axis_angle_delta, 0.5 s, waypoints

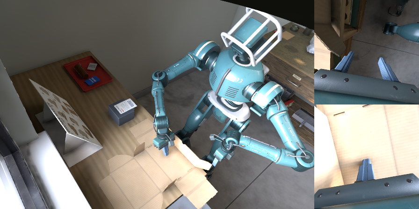R 521 40 867, -1 34 -94, 100 1 0, 0. L 328 247 896, 0 0 -100, -100 -1 0, 68. Base. Camera 1053 438 1957, -48 -47 -74, -77 62 11

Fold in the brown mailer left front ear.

right position: -0.1 0.1 -1.2; rotation: -0.56 0.83 -0.02 0.4
left position: 0.4 0.1 -0.1; rotation: -0.29 0.96 0.07 0.1
base: 0.0 0.0 0.0
